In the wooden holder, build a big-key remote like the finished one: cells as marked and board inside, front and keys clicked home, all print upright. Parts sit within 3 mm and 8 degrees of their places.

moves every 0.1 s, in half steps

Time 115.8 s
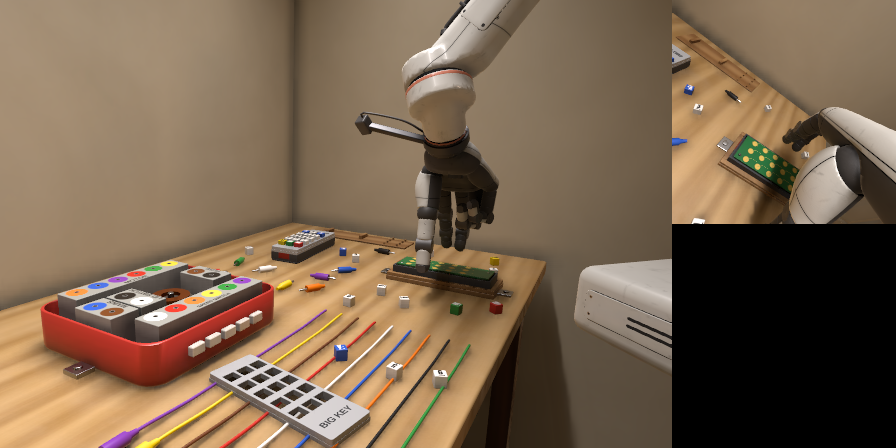C512 R544557450501600500549499587136t521485675i534648677m509648678r486557594l470555584e594416389

R496500490t500511501i500492501m500491500
R488500478t500516501i500486501m500487500
R480498464500502500500t500516501i500487500m500487500
R472498454500504500500t500513500i500489499m500488500
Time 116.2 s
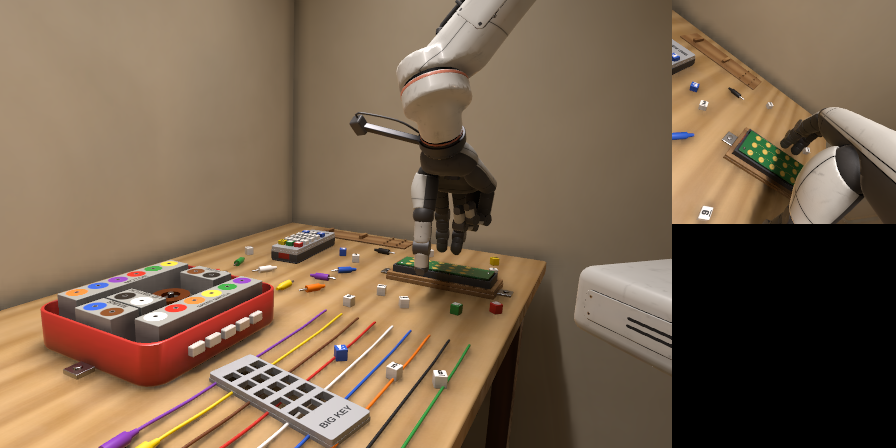C512 R541557446501600501549499587114t521500676i534635678m509636678r486557594l470555584e593416387

R464498442t500514500i500489500m500488500
R460500434498504502500t500514500i500487500m500488500
R458500430498504500500t500513500i500486500m500488500
R454500426498504500500t500510500i500488500m500488500
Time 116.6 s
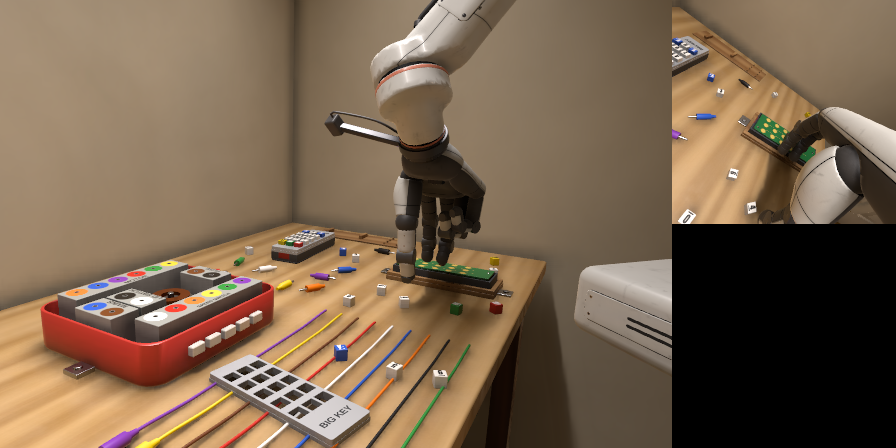C512 R532557432501600501552498585083t521516676i534620678m508622678r486557594l470555584e588418383

R452498424498504500500t500503500i500494500m501490500
R454500426498504500500t500502500i500495500m501495500
R454500426498504502500t500502500i500498500m500499500
R454500426498504502500t501515499i499492500m500494499r500500497l500501498
